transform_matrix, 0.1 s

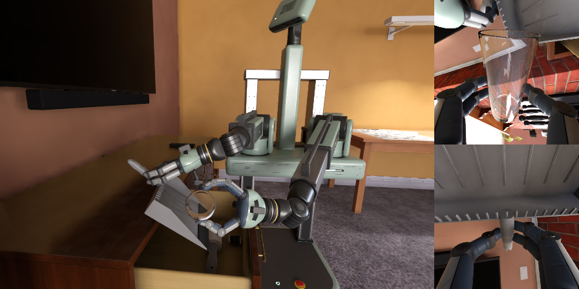R 498 -510 118, 15 -92 -36, 99 15 1, 14, tips 0 -15 144, 12 16 146, -12 16 146. L 631 -344 101, 33 -91 23, 41 -8 -91, 54, tips 0 35 145, 12 -36 146, -12 -35 146. Camera 1099 -296 336, -98 -5 -20, -5 100 2
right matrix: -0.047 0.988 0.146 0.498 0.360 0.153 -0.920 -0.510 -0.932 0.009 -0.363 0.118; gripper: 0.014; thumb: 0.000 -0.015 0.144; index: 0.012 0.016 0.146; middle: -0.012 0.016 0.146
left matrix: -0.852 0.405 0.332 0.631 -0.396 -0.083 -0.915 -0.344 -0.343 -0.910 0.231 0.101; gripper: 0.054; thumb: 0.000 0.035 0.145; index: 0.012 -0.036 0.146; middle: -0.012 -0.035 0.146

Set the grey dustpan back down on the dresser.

right matrix: -0.017 0.998 0.062 0.480 0.385 0.064 -0.921 -0.519 -0.923 0.008 -0.385 0.135; gripper: 0.000; thumb: 0.000 0.008 0.131; index: 0.012 -0.005 0.136; middle: -0.012 -0.003 0.138
left matrix: -0.904 0.207 0.375 0.630 -0.402 -0.111 -0.909 -0.344 -0.147 -0.972 0.184 0.102; gripper: 0.039; thumb: 0.000 0.007 0.136; index: 0.012 -0.013 0.141; middle: -0.012 -0.013 0.141
